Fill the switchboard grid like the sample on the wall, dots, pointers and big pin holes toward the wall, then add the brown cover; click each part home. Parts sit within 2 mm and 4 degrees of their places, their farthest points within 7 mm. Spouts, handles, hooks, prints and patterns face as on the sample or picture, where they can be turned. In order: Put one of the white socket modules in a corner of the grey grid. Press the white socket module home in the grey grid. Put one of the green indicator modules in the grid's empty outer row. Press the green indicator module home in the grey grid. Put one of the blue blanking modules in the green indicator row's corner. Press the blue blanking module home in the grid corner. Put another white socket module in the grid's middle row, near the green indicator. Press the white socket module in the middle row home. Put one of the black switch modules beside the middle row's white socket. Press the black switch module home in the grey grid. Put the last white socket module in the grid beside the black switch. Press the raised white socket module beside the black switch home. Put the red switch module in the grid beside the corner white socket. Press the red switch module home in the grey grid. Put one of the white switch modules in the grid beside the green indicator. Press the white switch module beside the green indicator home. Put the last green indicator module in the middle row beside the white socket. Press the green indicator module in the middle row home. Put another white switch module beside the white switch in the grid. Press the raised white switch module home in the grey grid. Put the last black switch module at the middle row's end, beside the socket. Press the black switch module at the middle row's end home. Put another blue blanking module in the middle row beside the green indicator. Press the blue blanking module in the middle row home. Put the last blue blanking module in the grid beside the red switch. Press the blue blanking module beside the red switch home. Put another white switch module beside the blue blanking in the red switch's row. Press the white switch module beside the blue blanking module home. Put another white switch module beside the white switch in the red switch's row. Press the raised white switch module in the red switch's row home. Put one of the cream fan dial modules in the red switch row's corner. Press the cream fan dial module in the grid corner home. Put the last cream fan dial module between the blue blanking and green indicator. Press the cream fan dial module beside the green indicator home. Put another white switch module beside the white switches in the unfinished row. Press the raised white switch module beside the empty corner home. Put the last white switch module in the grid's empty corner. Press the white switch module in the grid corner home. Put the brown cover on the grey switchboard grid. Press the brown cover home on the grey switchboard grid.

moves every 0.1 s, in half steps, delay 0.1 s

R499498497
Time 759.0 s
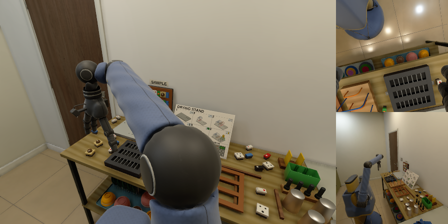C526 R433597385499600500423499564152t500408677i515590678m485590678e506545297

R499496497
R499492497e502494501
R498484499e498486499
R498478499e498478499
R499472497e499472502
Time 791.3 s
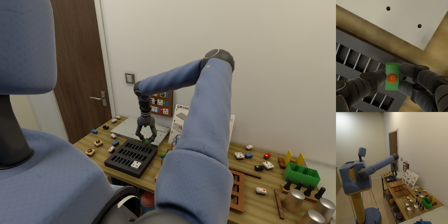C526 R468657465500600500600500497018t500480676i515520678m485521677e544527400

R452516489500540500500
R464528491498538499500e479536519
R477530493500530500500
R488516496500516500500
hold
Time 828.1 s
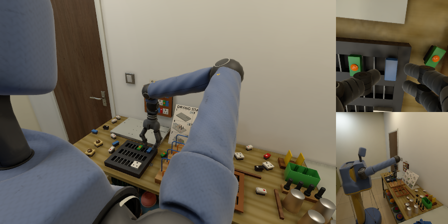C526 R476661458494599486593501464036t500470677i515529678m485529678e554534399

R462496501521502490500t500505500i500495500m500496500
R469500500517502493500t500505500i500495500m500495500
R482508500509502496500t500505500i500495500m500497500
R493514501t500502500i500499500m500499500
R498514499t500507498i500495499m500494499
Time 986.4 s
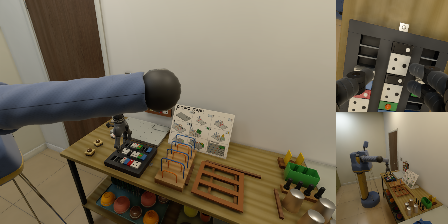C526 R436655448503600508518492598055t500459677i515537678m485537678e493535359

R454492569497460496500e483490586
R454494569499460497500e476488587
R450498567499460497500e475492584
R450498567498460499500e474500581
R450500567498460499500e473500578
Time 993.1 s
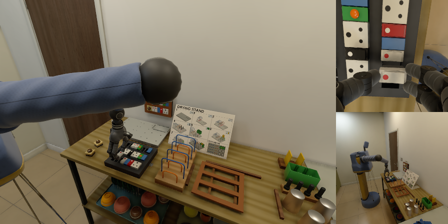C526 R434659434495600502463500407038t500470676i515531678m485530678e493528353

R498498499
hold
R498500504498502499500
R497506505
R497514505499502497500
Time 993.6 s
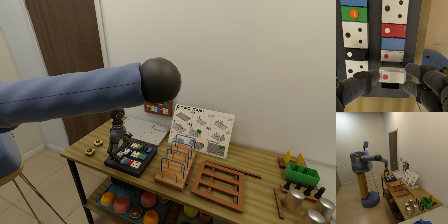C526 R434660435495600501462499407038t500470676i515531678m485530678e493528353

R497520501
R498520499
R496518498
R496516498
R497516501
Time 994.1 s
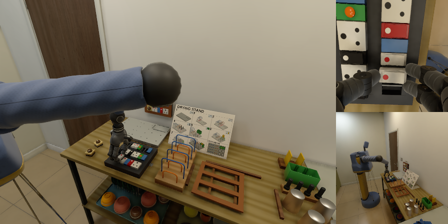C526 R434665435496600501461499408038t500470676i515531678m485530678e493531356

R497520501
R497526501
R498522499
hold
hold
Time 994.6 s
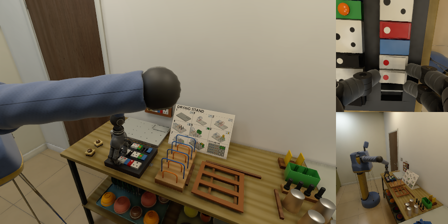C526 R434669435496600501461499408037t500470676i515531677m485530678e493534357

R498504499t500511497i500491498m500492498
R498498499t500499500i500499500m500499500e500498491
R497496501t500498500i500501500m500501500e500494491
R497490501t500497500i500502500m500502500
R496464498497500501500t500497500i500503500m500503500
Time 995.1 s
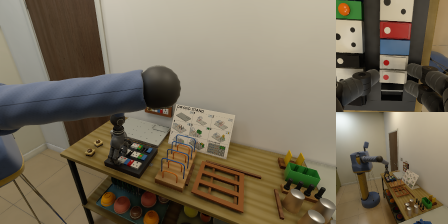C526 R434669435496600501461499408041t500468676i515533677m485532678e493533357

R493442492494500499500t500494500i500505500m500505500
R481448459487498498500i500503500m500504500
R469472433485498499500e498480490
R477496448489500499500i500500501e500494496
R493508483494500499500
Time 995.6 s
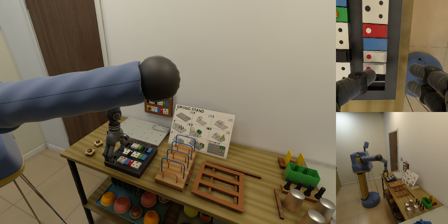C526 R430660426496600493462492408052t500462676i515537677m485536678e492527355

R499518502
R499524506
R499530506
R499532506
R499522502t500498501
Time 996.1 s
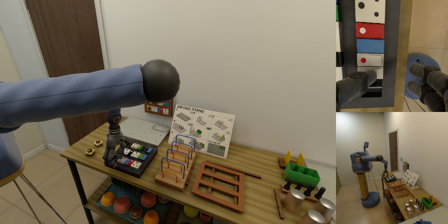C526 R431665427497600492462491408049t500465675i515537678m485537678e492530359

R496520498t500495503
Rt500493503
Rt500491504
R496512495t500486504i500503500m500504500
R488482501t500478504i500508500m500509500
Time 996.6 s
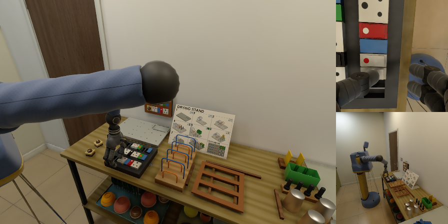C526 R431665427498600494462494408046t500468674i515537678m485537678e493531358

R478452513496498503500t500476504i500508500m500508500e492466516
R451440531497494501500t500487501
R425448542500490500500t500501499
R407472547502490501500t500507498
R404488548503490499500e476492600
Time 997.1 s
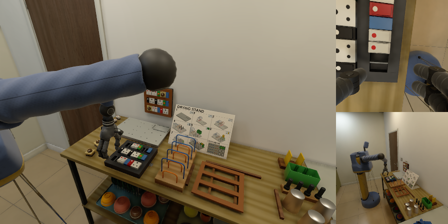C526 R420655434498600494466493406074t500448678i515544678m485545678e490524368

R404498548504490500500e468496607
R403500549504490500500
R404504548504490500500
R404508548504490500500e452514608
R404516548504492500500e452518603
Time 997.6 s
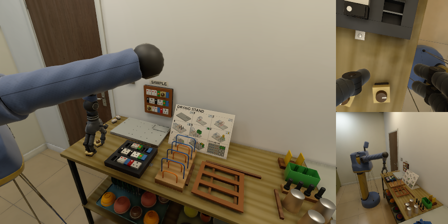C526 R395656447499600497474497403069t500453676i515544678m485545678e480523398

R410526544504492500500e451528596
R434540533504492500500
R459546519504492500500
R481532506
hold
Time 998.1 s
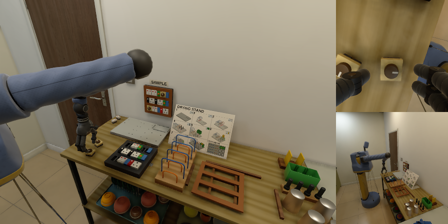C526 R378665455500600500481499402069t500453676i515544678m485545678e468530422

hold
hold
R495516502t500504500i500496500m500496500
R493534501501498498500t500505500i500495500m500495500
R494538499i500495500
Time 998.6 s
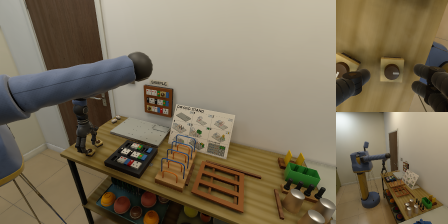C526 R378668456499600500482500402066t500454676i515543678m485543678e468533423

R496528498t500505500i500495500m500495500
R498516499500500500500t500505500i500495500m500495500
R498510499t500505500i500495500m500495500
Rt500505500i500494500m500495500
R496500500t500505500i500494500m500495500
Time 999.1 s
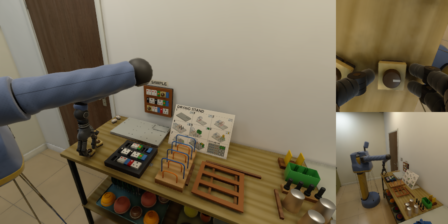C526 R378674455500600500482500402052t500461676i515536678m485536678e468539425

Rt500505500i500494500m500495500
Rt500505500i500494500m500495500
Rt500505500i500494500m500495500
Rt500501500i500499499m500499500
R500494500500502500500t500508498i500494498m500495499
R508468497500512500500t500516495i500488496m500489497e510470480
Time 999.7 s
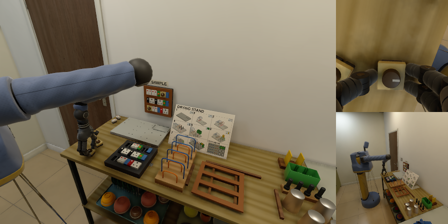C526 R378674456500600500482500402042t500466677i515530679m485531678e468539425

R521442495500522500500t500522493i500483495m500484495
R540436487500530500500
R557448475498534499500i500482495m500484495
R573460472498536499500
R576468469498536499500i500483495e548476401
